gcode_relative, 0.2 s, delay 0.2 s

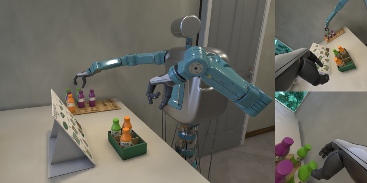R 639 -606 1020, 24 -19 -95, 75 -58 31, 52, tips 15 13 124, 21 80 126, 4 80 125. L 431 377 1171, 10 -17 -98, -49 85 -20, 17, tips 15 -24 124, 15 -70 125, 6 -43 74. Base. Camera 738 991 1408, -34 -90 -27, -94 35 2

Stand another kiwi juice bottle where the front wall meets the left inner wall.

T1 G91 G1 X-0.1 Y-0.6 Z-11.2 A0.0 B0.0 C0.0 S35.8
T1 M100 (thumb) 0.1 2.3 0.1
T1 M100 (index) 0.0 -4.4 0.0
T1 M100 (middle) 0.0 -4.1 0.0
